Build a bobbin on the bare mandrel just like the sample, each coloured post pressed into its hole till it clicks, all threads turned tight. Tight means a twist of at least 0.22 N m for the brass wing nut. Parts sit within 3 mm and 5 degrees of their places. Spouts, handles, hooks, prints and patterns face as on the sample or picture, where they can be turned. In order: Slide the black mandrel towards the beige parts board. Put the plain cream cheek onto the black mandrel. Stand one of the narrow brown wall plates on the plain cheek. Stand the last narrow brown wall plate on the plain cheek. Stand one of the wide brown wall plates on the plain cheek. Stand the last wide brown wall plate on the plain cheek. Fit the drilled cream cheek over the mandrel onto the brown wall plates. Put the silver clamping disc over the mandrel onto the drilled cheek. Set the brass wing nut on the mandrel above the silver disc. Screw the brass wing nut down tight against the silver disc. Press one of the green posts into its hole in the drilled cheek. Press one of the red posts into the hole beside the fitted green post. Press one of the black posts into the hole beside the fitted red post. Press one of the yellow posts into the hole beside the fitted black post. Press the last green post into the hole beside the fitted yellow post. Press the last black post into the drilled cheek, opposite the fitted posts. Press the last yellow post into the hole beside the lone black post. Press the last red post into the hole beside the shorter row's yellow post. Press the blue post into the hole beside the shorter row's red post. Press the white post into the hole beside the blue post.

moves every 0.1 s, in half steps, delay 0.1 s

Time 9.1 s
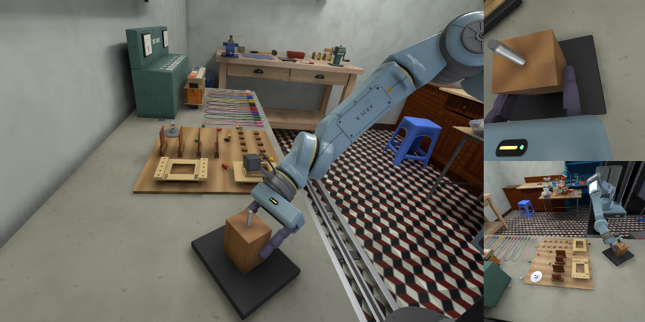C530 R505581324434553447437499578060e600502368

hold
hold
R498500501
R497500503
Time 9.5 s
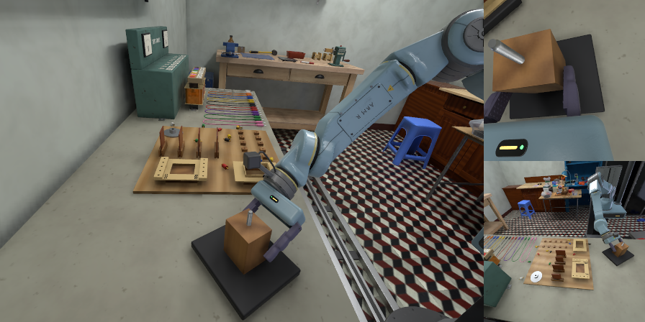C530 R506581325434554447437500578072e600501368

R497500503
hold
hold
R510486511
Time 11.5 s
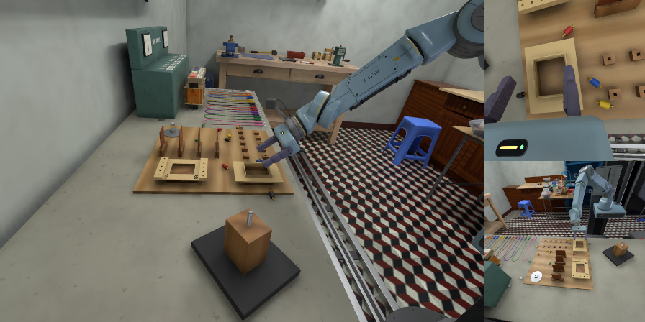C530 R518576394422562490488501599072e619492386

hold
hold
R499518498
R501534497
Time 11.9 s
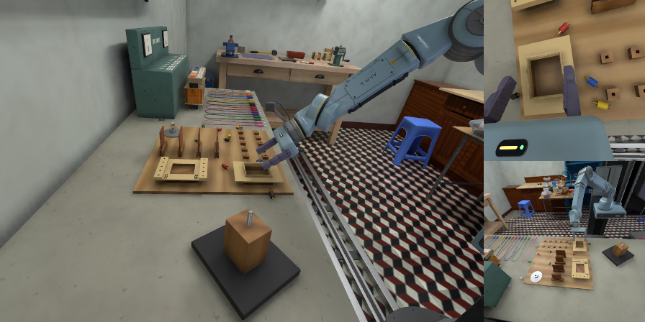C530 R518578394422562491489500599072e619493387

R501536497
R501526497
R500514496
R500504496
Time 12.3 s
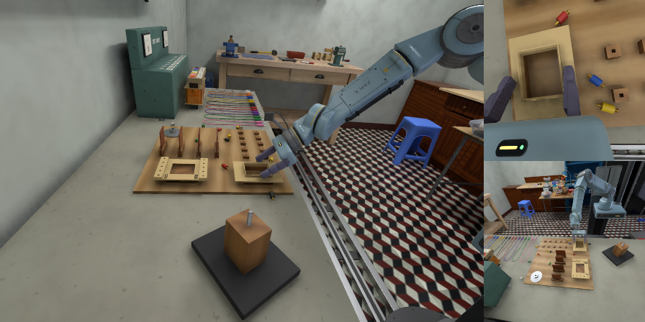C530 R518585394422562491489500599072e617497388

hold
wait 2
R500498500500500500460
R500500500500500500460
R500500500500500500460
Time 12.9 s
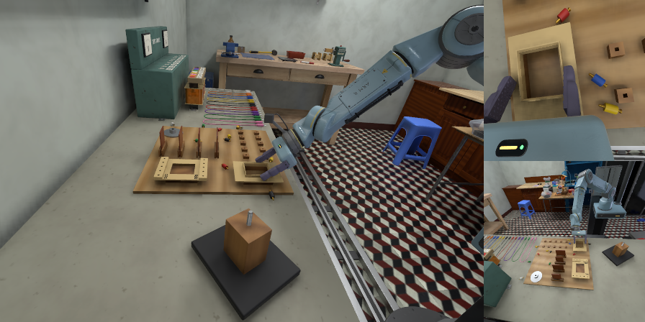C530 R518585393422562491489500599072e616497387

hold
hold
hold
R500500500501500502460
R500500500501500502490
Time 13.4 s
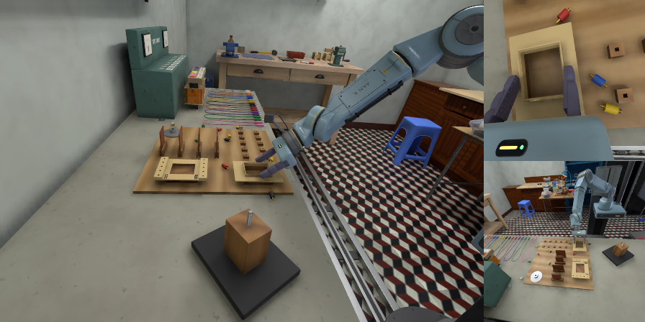C530 R518585393422562491489500599063e616497387

R500500500500500500490
R500502500500500500490
hold
hold
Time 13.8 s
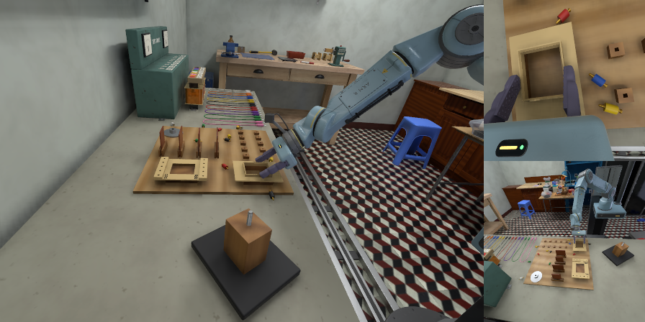C530 R519585393422561491489500599062e616497387

hold
R500500500
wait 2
R500480500
R499458496500502500500e517474500
R499432485500510500500
R498418473500518500500
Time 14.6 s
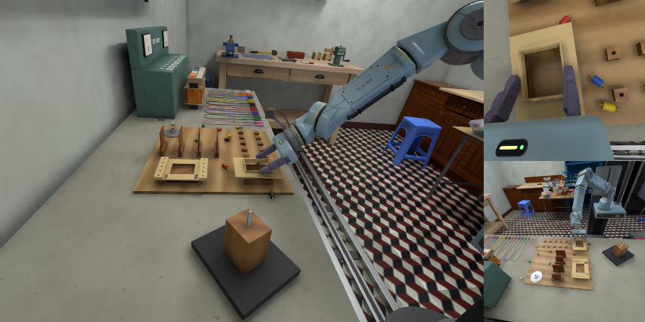C530 R518581393421561492489500599062e618494387

R496414455500522500500
R496422448500526500500
R496440444500528500500
R497458439500526500500
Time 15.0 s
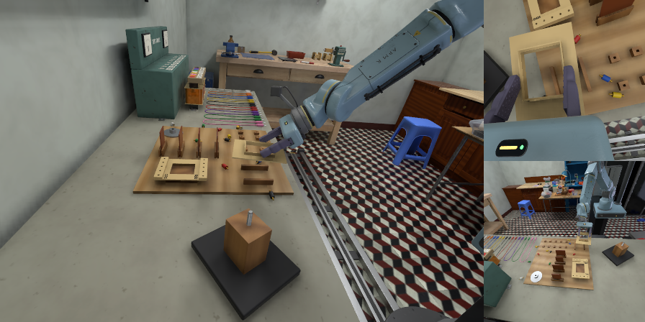C530 R518564384421561504505501600062e616477367

R497472441502524499500
R497478441502522499500
R497482439501520502500
R496492444500520500500
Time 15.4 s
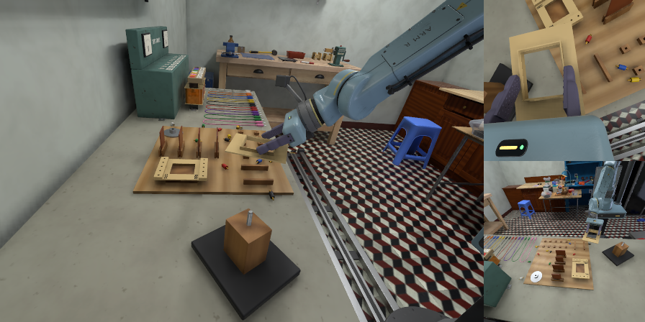C530 R518556371423562518523500597062e612469340

R496494444500520500500
R498496443500520500500
R497500441502520499500
R498502437502520499500
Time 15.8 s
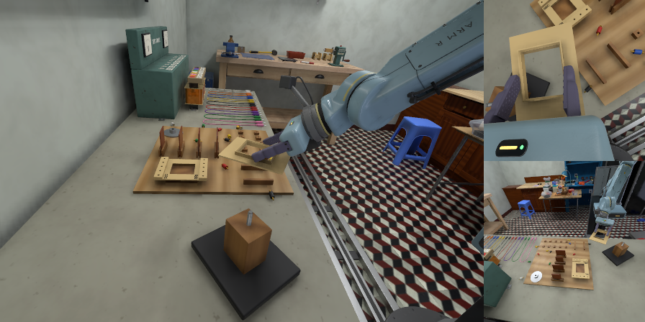C530 R517555359427562529538501593062e610470317

R497502435500520500500
R498502426500526500500
R497504412503532501500
R498504403503536501500
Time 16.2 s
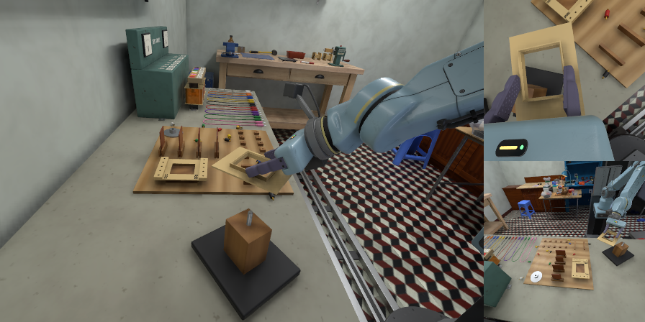C530 R517555344433562541553501585062e610478292

R499504411500538500500
R500508430500534500500
R500520453500526500500
R500530477500514500500e489522493
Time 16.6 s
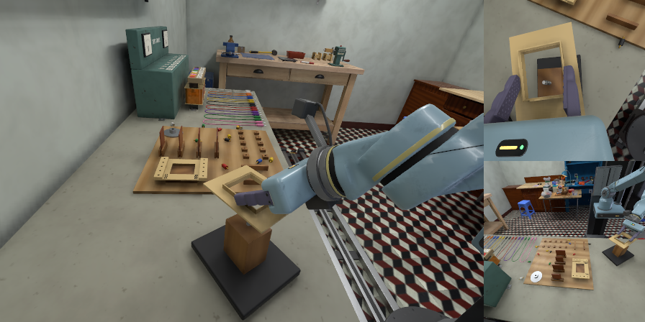C530 R516556325446561558574500568062e613487274

R500536494e487518500
R499528498e490512502
R500514500500500500500e494506502
hold
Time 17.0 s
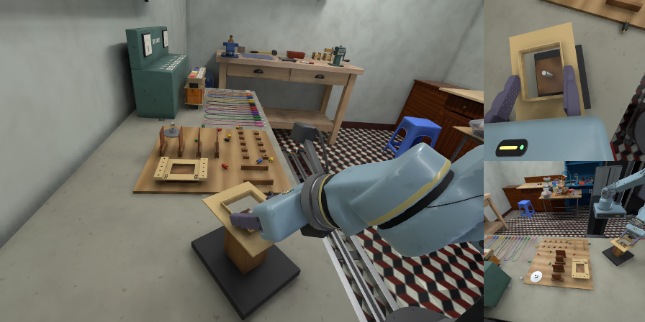C530 R516563322450561562578500563062e611491273

hold
R500500500
R500512500
R501530502499500498500e489510506
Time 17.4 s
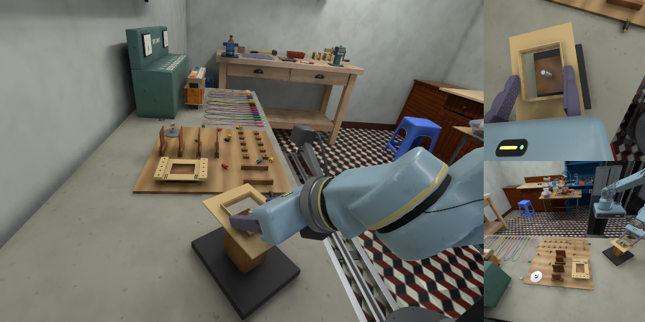C530 R516563322450561562578500563062e610491273

R500548500e482516509
R500562500498500501500e479528506
R499570498498500501500e477536502
R501570502e477538502
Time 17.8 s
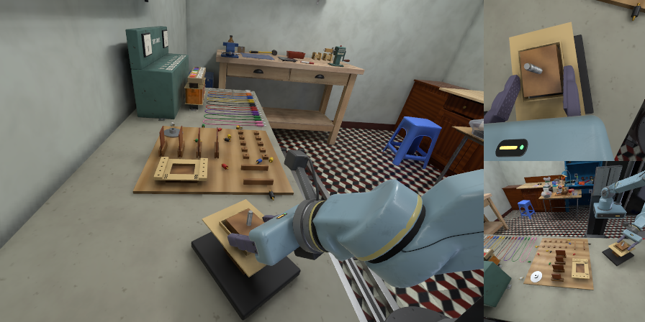C530 R516575322451562561578500562062e607495274

R500558500e480532503
R501544497e485522506
R500526500e489514506
R500510500e497504503
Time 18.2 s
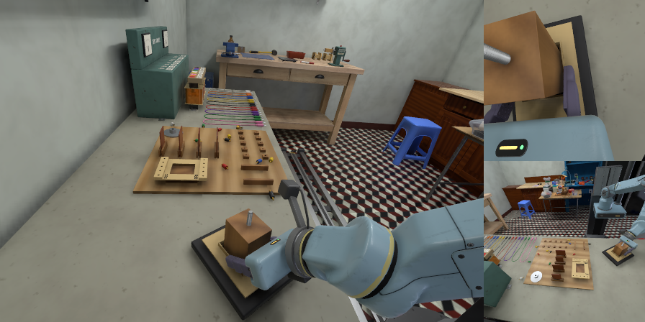C530 R516586322451562561578500562062e603502275

hold
hold
R503500501
R503502501
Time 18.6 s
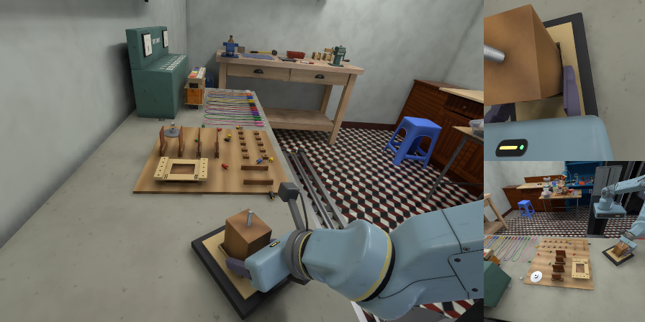C530 R516587322451562561578501562062e602503276

hold
R500500500500500500510
R500500500
R500500500500500500506
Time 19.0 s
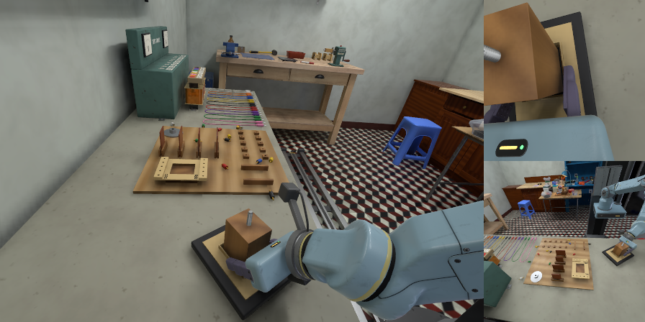C530 R517587322451562561578501562067e602503276

hold
hold
hold
R503480497
R506458493
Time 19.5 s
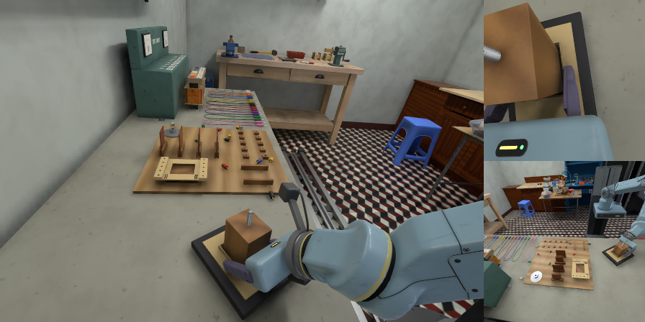C530 R517587322451562561578501562069e602503276

R512436491
R512426493
R501420504503492501500
R487422522506482504500
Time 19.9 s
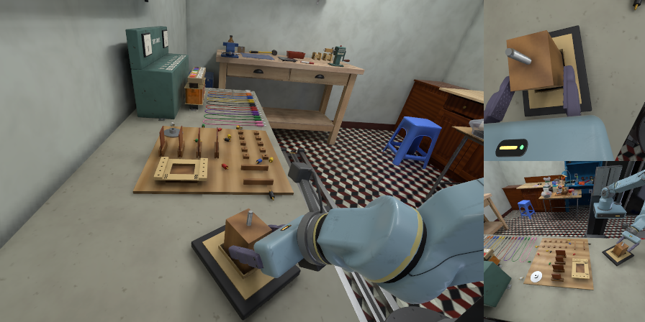C530 R519575321451562561578501563069e607493277

R468436550507474508500
R452446571508466510489
R450464578507466508500
R454478572507470508500e471566474
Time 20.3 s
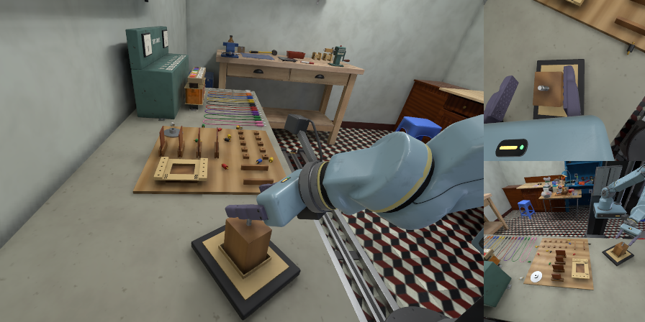C530 R512560331436556553565501576068e609487281

R452484571505472509500
R443486581506468511500
R440492597507466512500
R437498596505466513500
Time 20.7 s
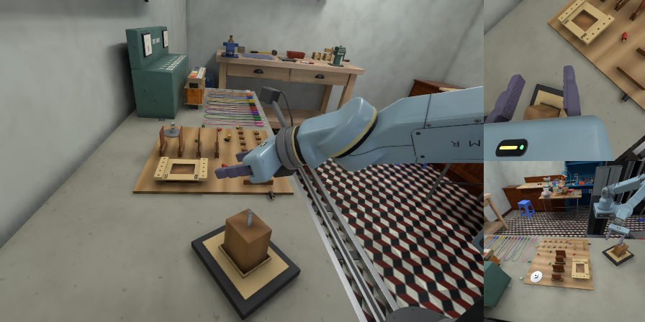C530 R501556348423550539545500589058e600502280

R438500598505466513500
R441504599503464514500
R439510595500462513500
R445514587501462515500
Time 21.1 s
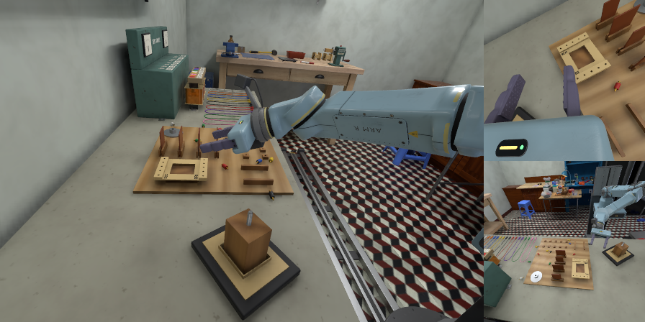C530 R488556369410540519520500598058e587516301

R454520577501464515500
R466530557500470511500
R478538538499476509500
R489540517
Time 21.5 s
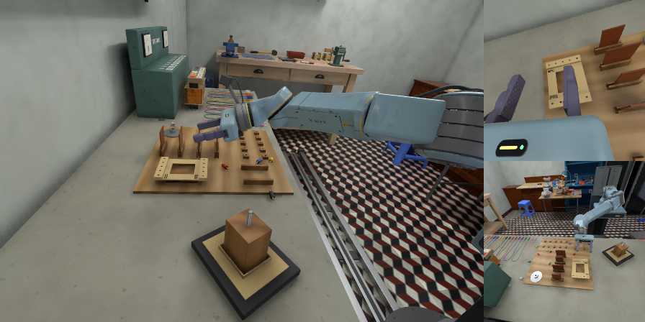C530 R478560385405532495495500600058e582528331

R498536505e499532513
R500520500498500501500
R500508500
hold
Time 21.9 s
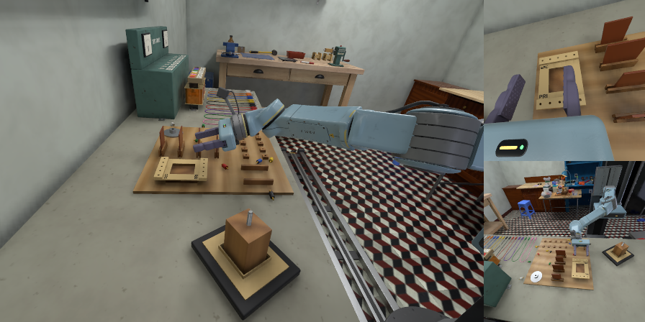C530 R476567387405530489489500599058e582535338

hold
B500499500
B500490500
B500476500
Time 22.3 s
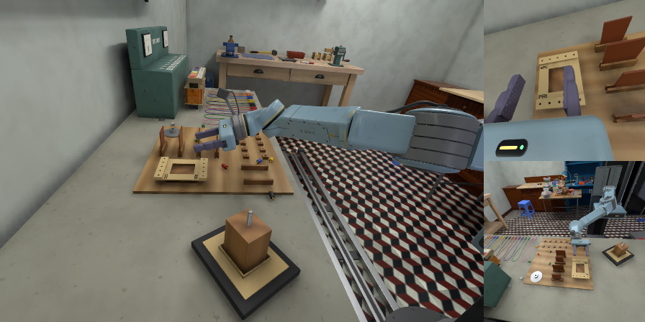C530 R476567388405530490489501599058e582535338

B500462500
B500452500
B500449500
B500453500
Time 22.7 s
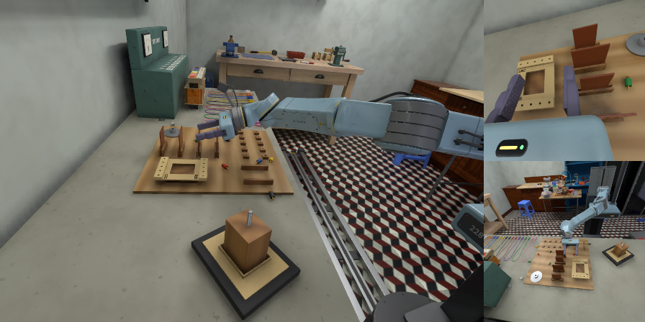C530 R475567406405530490489501599058e581535353

B500462500
B500476500
hold
hold
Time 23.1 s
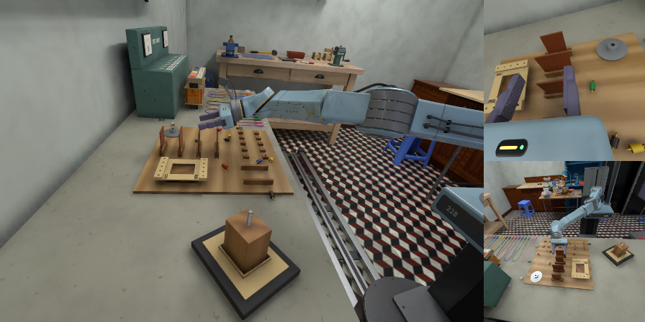C530 R474567421405530489489501599058e580535370

R499502498 B500500500
R498514501
R497526503
R497528497
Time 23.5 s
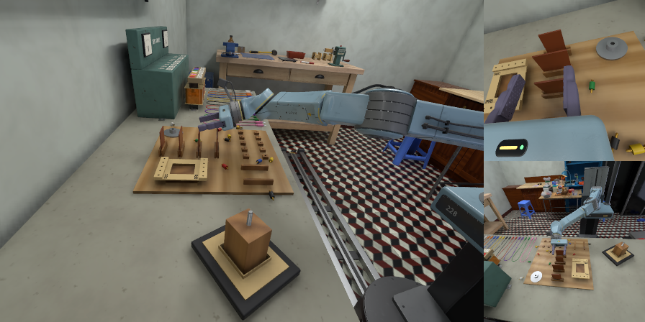C530 R473569421405530490489501599058e580536371

R499524498
R501514497
R500502494
R500498494
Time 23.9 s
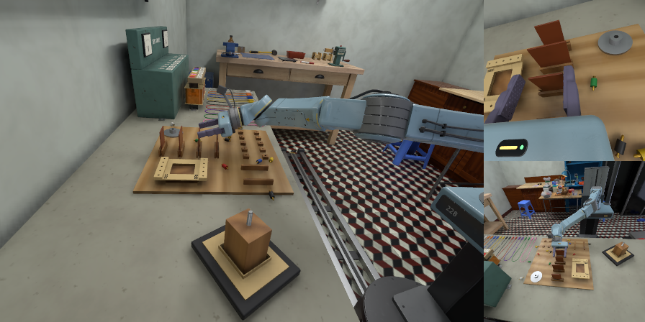C530 R473573420405530490489501599058e580538372

hold
hold
R500500500500500500460
R500500500500500500460
R500500500500500500460
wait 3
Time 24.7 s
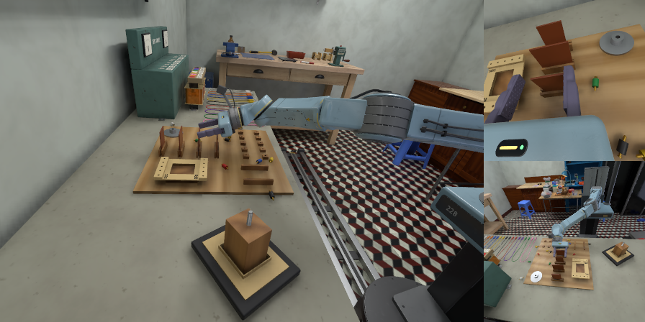C530 R473573419405529490489501599058e580538371

R500500500500500500460
R500500500500500500490
R500500500500500500490
R500500500500500500490
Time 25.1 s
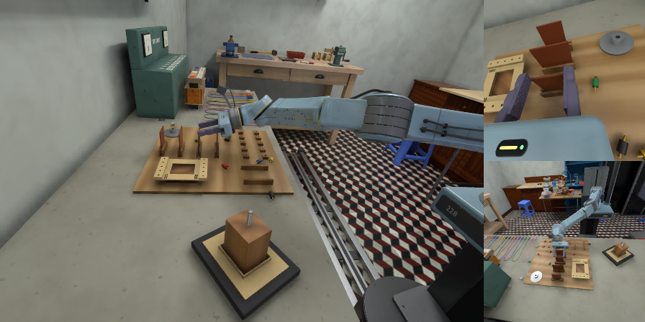C530 R473573419405530490489501599048e580538371

hold
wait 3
R500478500
R502454499500502500500
R504430494497506499500e502458470
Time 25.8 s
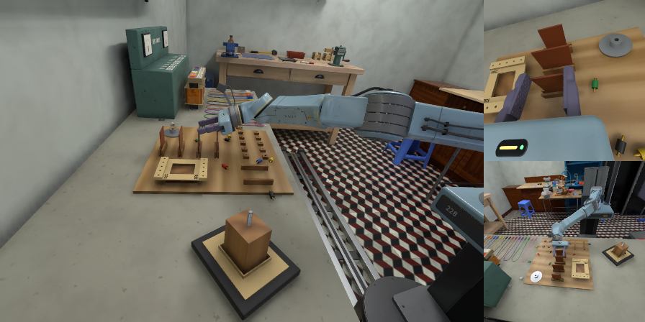C530 R473570419405529490489501599048e580537371

R507416485495512498500
R513406467490524497500
R524404449483536495500
R533420428480542492500e530408374
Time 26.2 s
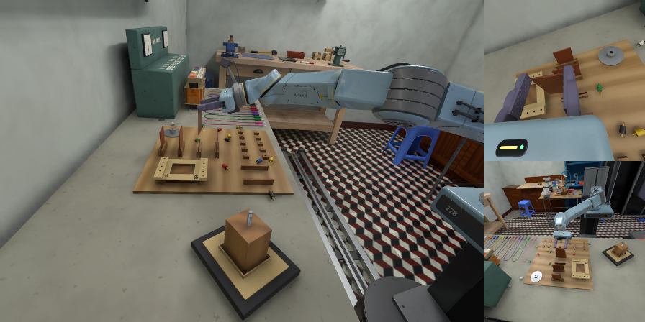C530 R476551414405531501503507600048e580523360

R540436417482544492500e541418370
R544452405482544492500
R547466402484542491500
R541480414488534492500
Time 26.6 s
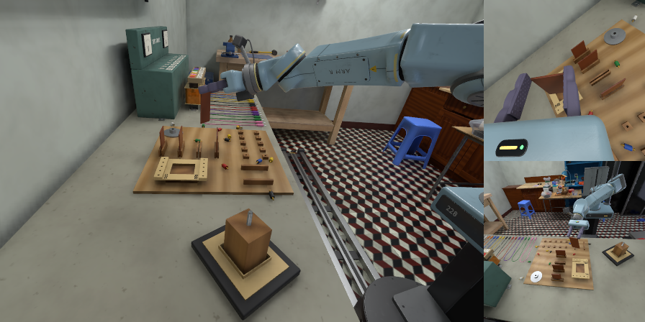C530 R484538395411538525534520592048e589504333

R532490431493524492500
R529496440493520494500
R527496445494518496500
R521496452497514497500
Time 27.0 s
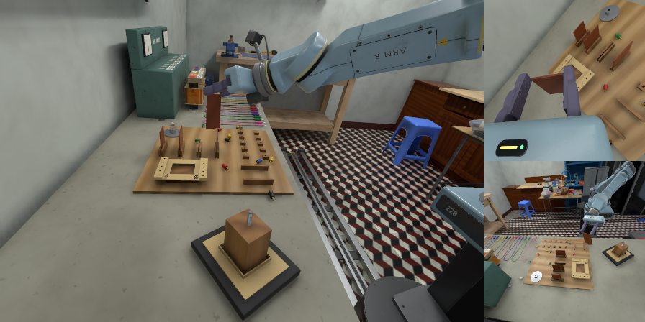C530 R492536380419544539552523582048e600489323

R519498459499512496500
R519498459499512496500
R521498458499510496500
R525502446498512494500
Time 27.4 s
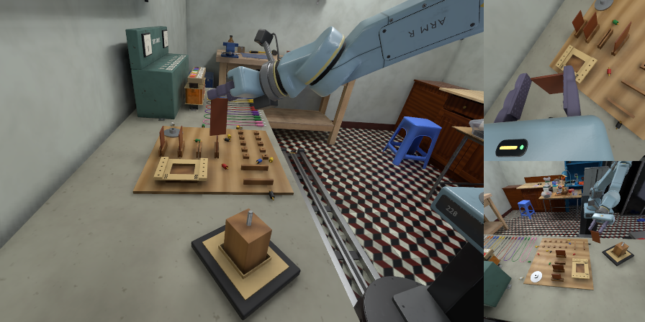C530 R496534370424547546560522577048e606477331

R535506421502518493500
R544506400504524492500
R549510390507524491500
R551514391510520492500
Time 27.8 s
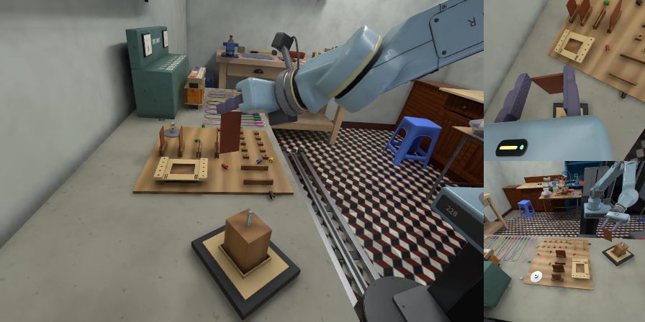C530 R504535352434550556571518568048e611474325

R550518392515518494500
R546520393520514497500
R544526394525508499500
R538532407527502503500
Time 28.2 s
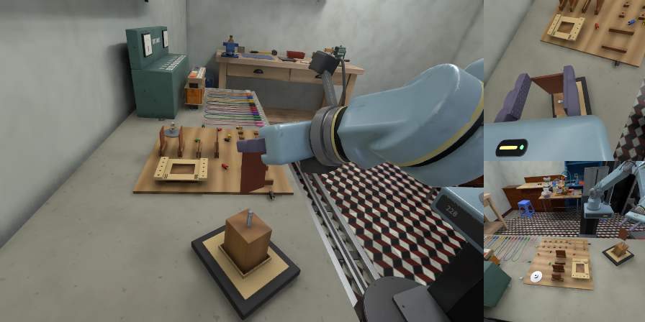C530 R515540328443544569579507561048e615479309

R529544429524498506500
R518554457517496506500
R508560480
R500560496503500501500
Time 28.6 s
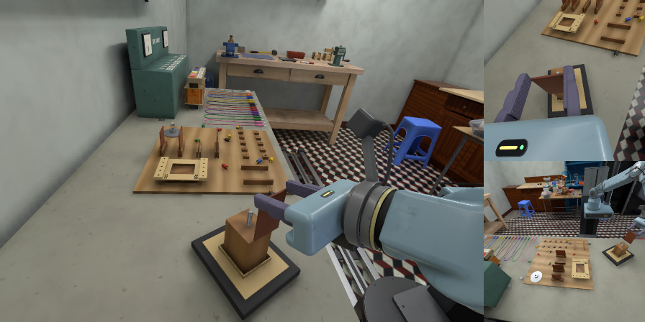C530 R521550315441531574578500562048e619490294

R498552501
R500540500
R500518500
hold
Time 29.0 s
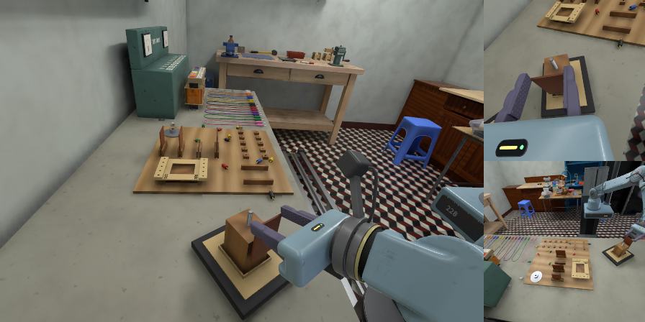C530 R521560315441530575578500562048e617498291

hold
hold
R497516503503500501500
R495532508503500503500
R496534506503500503500
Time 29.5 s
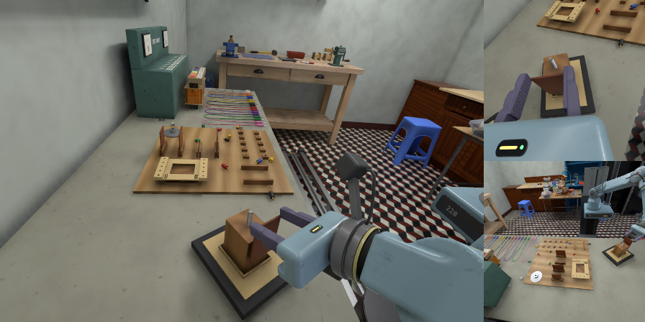C530 R520561315441530575578500562048e616499290

R499526503
R498520501
R499518503
R500516500
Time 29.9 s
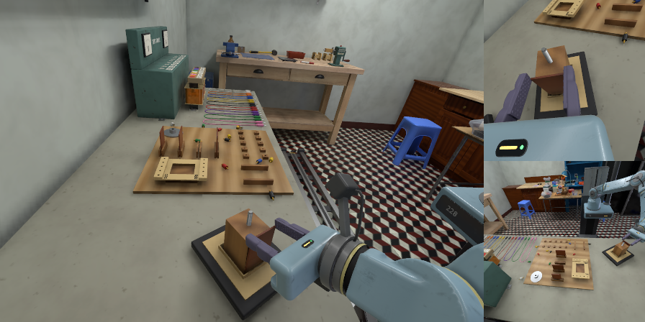C530 R520568316440528575578500562048e615505289

R500514500
R500508500
hold
R500500500
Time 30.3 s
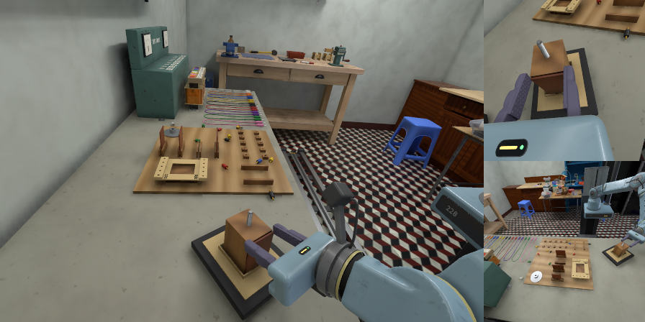C530 R520570316440528575578500562048e614507288

hold
R500500500499500498510
hold
R500500500500500500505
hold
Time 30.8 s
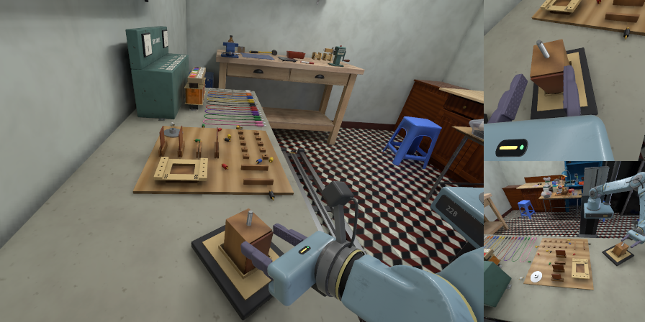C530 R520570316440528575578500562058e614506288

hold
hold
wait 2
R497480503500496500500
R493458509498492501500
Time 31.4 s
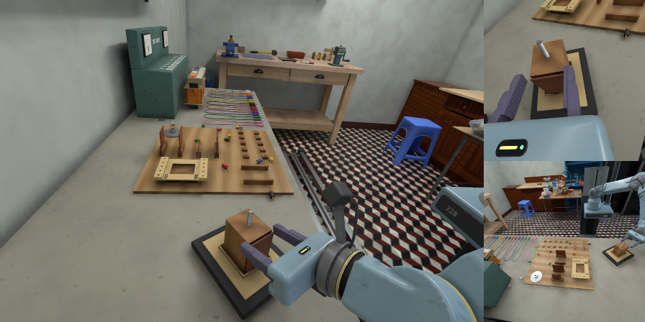C530 R520570316440528575578500562055e614506288

R469444520497482499500
R440442529499470498503
R415452540499462498500
R400466546497458499500
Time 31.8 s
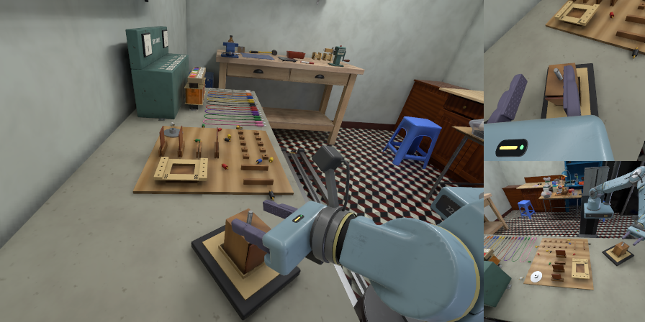C530 R512560320431529566569500572056e614498294

R397480549497460499500
R402488547499462498500
R409496542499466498500
R417504540499470496500e444518574
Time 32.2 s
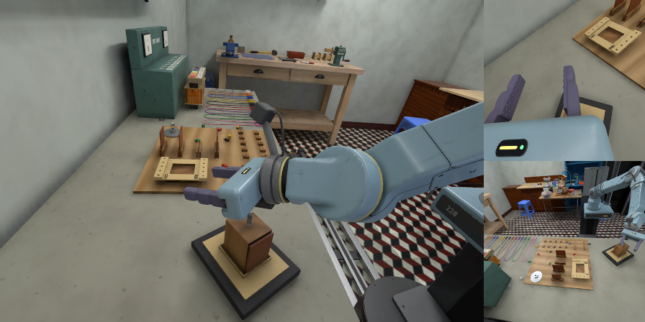C530 R491554330415531542545501589058e605498305

R420506538499472498500e441510601
R420510538499470498500
R419516534499468498500
R423520533499468498500
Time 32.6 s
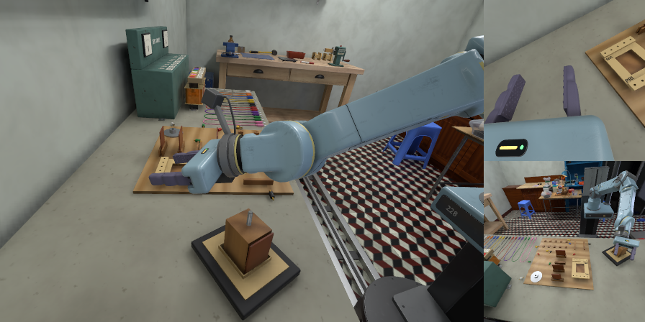C530 R473555339408533523524500597058e593502324

R431526532497468499500
R438534527497470499500
R445536525500472500500
R458536520500476500500
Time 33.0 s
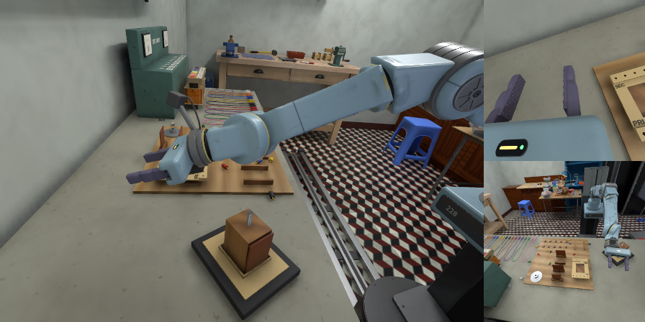C530 R458561345406534502502500600058e583515348

R474526516498484501500
R488514509498492501500
hold
hold
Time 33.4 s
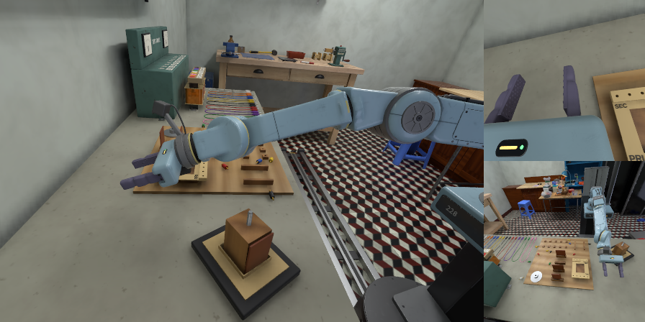C530 R452567348407535490490500599058e579531359

hold
B500498500
B500491500
B500480500
